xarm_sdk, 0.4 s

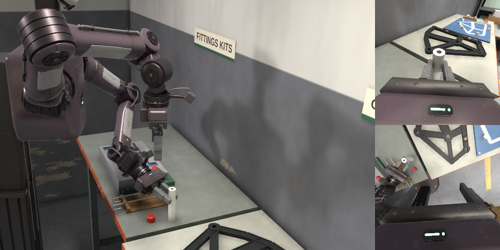R 361 -260 1158, 0 0 -100, 0 -100 0, 110. L 419 -82 883, 69 -64 -34, -68 -73 0, 24. Base. Camera 306 -1290 1630, 12 92 -37, 99 -12 3
right.set_servo_cartesian([360.5, -259.6, 1158.0, -179.9, 0.1, 0.0])
right.set_gripper_position(850)
left.set_servo_cartesian([419.5, -82.0, 882.6, -179.3, -70.2, -43.8])
left.set_gripper_position(184)
base.move(0.0, 0.0, 0.0)

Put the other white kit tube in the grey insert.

right.set_servo_cartesian([360.6, -260.0, 1157.8, -180.0, 0.1, 0.0])
left.set_servo_cartesian([403.6, -55.1, 919.6, -189.1, -65.0, -34.0])
left.set_gripper_position(122)
base.move(-0.1, 0.0, 0.0)
